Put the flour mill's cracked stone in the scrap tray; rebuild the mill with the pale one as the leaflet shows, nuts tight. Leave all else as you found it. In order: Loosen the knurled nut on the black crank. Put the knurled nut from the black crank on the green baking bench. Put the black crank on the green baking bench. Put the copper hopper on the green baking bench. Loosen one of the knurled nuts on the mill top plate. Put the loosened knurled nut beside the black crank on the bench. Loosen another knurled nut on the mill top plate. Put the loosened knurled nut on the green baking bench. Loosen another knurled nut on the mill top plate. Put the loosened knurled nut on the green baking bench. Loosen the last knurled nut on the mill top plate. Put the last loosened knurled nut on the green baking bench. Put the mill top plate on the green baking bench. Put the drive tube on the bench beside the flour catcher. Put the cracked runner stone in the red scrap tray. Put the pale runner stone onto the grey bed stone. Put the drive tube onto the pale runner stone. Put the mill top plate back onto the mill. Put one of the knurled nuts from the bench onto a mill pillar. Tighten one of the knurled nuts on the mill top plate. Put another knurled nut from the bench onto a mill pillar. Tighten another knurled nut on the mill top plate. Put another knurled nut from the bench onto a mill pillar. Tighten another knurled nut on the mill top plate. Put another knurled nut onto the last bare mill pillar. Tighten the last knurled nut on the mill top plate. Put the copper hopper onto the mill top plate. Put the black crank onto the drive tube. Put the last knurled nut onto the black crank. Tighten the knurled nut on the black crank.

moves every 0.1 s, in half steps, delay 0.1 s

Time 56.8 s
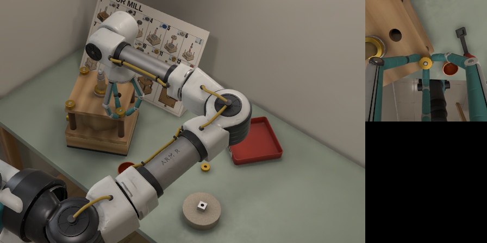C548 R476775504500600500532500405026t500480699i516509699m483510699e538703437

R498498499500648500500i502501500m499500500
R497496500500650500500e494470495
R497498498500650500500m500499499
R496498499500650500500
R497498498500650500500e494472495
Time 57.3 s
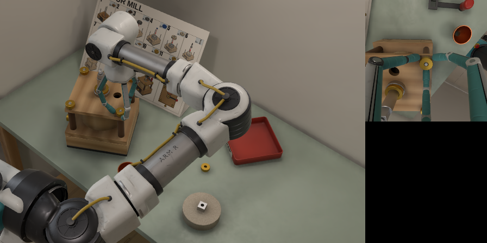C548 R476775504500600500430500428029t500479699i518511699m482511699e537697436

R497498500500650500500
R497498500500650500500e488464496
R496498499500648500500t500499500m499501501
R498496499500648500500e490468493
R498498499500650500500t500499500i501501500
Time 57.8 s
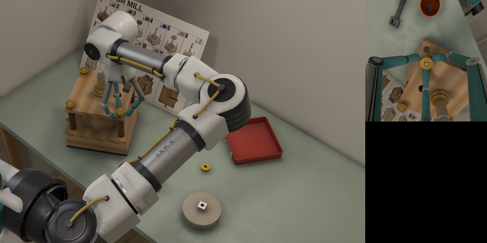C548 R476775504500600500405500532029t500479699i518511699m482510698e535690435

R498498499499650502500t500499500m499501500e486468495
R497496500500650500500i502501500
R497496498500650500500e479458494
R496498499500650500500i501500501
R497498500500648500500e478458493
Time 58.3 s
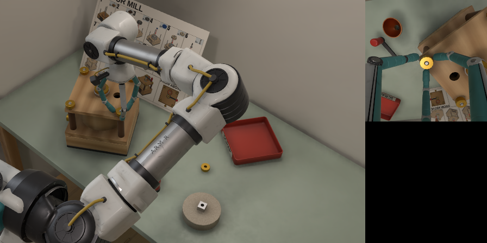C548 R476775504500600500487500599033t500477699i520512699m480512699e531683434

R498498499500648500500
R498498499500648500500e473456492
R497498498500642500500t500502501i497499500m501499501
R497498500500602500500t500504501i495497500m503498501
R497498500501546498500t500505500m504498500
